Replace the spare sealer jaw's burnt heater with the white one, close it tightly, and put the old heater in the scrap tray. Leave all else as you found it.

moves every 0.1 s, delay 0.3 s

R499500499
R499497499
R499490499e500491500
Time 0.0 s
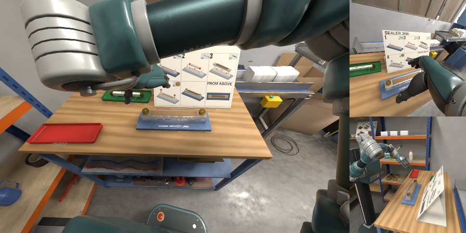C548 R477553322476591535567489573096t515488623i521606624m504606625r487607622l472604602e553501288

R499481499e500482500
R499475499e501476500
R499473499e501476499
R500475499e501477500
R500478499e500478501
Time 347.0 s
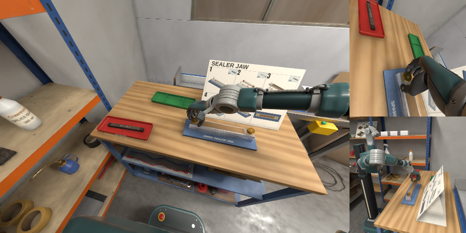C548 R524610339500600499440501580040t515519625i521574625m504574625r488574622l473576609e602529277

R500500499500502500500t501509496i500497498m501499498
R500500498500504500500t502517493i500493497m501497497
R499500498500506499500t502521492i500489497m500494498
R499499499500510499500t502520493i499486496m500491497r500499500
R499499499500516500500m500490498r500497500l500498500
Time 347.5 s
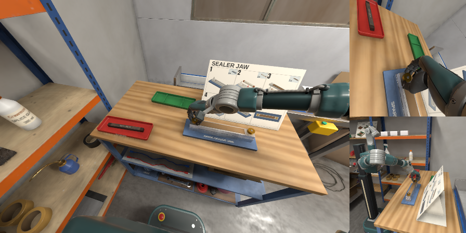C548 R524610339500600499441500581025t515530624i521569625m504570625r488566622l473568610e602529276

R499499500500525500500i499486496m500489497r500496500l500497500
R500499500500535499500t505519493e488500513
R501500501500546499500
R501499501501550499500t509520493e472496525
R500500499500485500500t512521493i497486496m501488497r500499500l500498500
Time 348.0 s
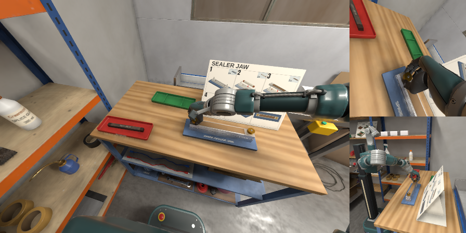C548 R524610339500600499461501592021t512534622i522567625m504571625r488565622l473567610e601530278

hold
Rt514523492i498485496m501491497
R496500497t508522492i498482495
hold
hold
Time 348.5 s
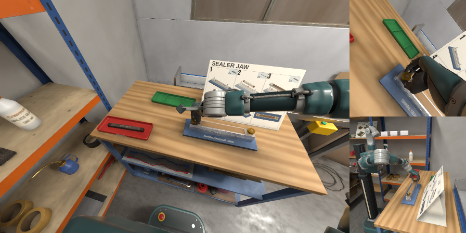C548 R524610339500600499477501597020t515534623i522570625m504567625r488563622l473564609e599530280

R495500498
R495500499501500500500
R495500499501502500500
R495500500500503500500
R495500500500505500500
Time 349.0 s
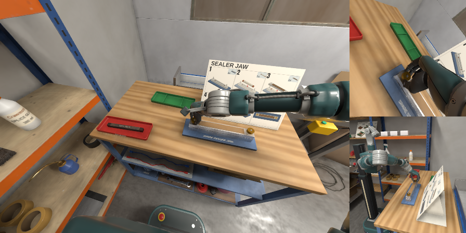C548 R524610339500600499476501597020t515533623i521569625m504567625r488563622l473564609e599530280

R495500500500506500500t508523491m500494498
R495500500500505500500
R496500500500504500500
R496500500500504500500
R496500500501504500500t511524490i499484495
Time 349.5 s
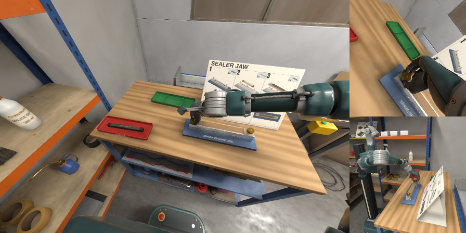C548 R524610340501600499485501599020t512532623i521568625m504567625r488563622l473564609e597530282

R496500500501504500500
R496500500500504500500
R496500500500504500500e496498503
R496500500500504501500e497498502
R496500500500504501500t513525490
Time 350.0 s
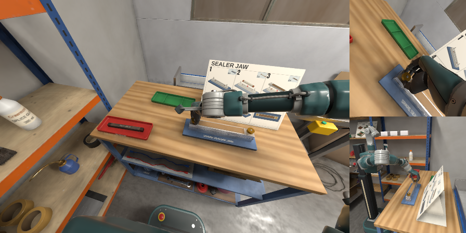C548 R524610340501600500492500600020t512532623i521567625m504567625r488563622l473564609e597530283

R497500500500504500500
R497500500500504500500
R497500500500504500500t514526490
R499500499500499500500
Rt507523491m501493498
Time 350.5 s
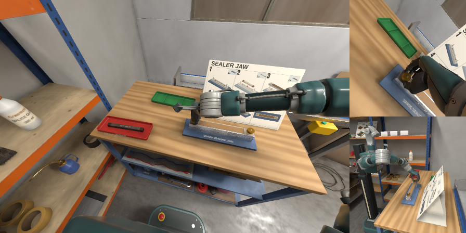C548 R524610340500600500499500600021t511531623i521567625m504567625r488563622l473564609e595529284

R500499499
Rt501521492
hold
Rt500512496i499492498m500496499
R500499500500500500500t500501500i500499500m500499500
R500499500500497500500t501499500i500501500m500501500r500501500l500501500
R500499501500491500500t501499500i500502500m500502500r500502500l500502500
R500499500500485500500t500499500i500502500m500503500r500503500l500503500
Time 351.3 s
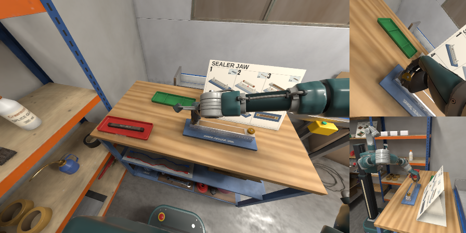C548 R524610340500600500498500600019t521533623i521567625m504567625r488563622l473564609e596530283

R500499500501480500500t499499500i500503500m500503500r500504500l500504500e511500489
R500500500501478500500t497492500i500505500m500505500r500509500l500509500
R499500500500479500500t494490500i500503500m500502500
R499499500500484500500t492490500
R499499499500489500500t495496500
